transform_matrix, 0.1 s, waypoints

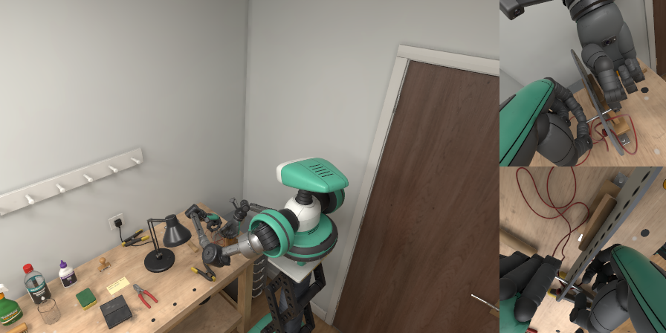R 420 122 149, 18 91 -37, 0 -38 -93, 7, tips 18 32 106, 18 63 108, 6 44 74, -10 40 66, -22 39 59. L 472 112 147, -17 -8 -98, 1 100 -8, 0, tips 17 -39 106, 19 -52 108, 7 -45 63, -10 -43 56, -22 -42 51. Base. Camera -566 968 1406, 58 -62 -52, -72 -70 3
right matrix: 0.983 -0.001 0.181 0.420 -0.168 -0.377 0.911 0.122 0.067 -0.926 -0.371 0.149; gripper: 0.007; thumb: 0.018 0.032 0.106; index: 0.018 0.063 0.108; middle: 0.006 0.044 0.074; ring: -0.010 0.040 0.066; little: -0.022 0.039 0.059
left matrix: -0.985 0.014 -0.171 0.472 0.028 0.996 -0.080 0.112 0.169 -0.084 -0.982 0.147; gripper: 0.000; thumb: 0.017 -0.039 0.106; index: 0.019 -0.052 0.108; middle: 0.007 -0.045 0.063; ring: -0.010 -0.043 0.056; little: -0.022 -0.042 0.051
base: 0.000 0.000 0.000

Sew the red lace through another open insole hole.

right matrix: 0.984 -0.008 0.179 0.419 -0.169 -0.373 0.912 0.122 0.060 -0.928 -0.368 0.149; gripper: 0.006; thumb: 0.018 0.031 0.107; ring: -0.010 0.040 0.065; little: -0.021 0.039 0.059
left matrix: -0.985 0.014 -0.174 0.458 0.028 0.996 -0.081 0.112 0.172 -0.084 -0.981 0.147; thumb: 0.020 -0.054 0.096; index: 0.023 -0.037 0.097
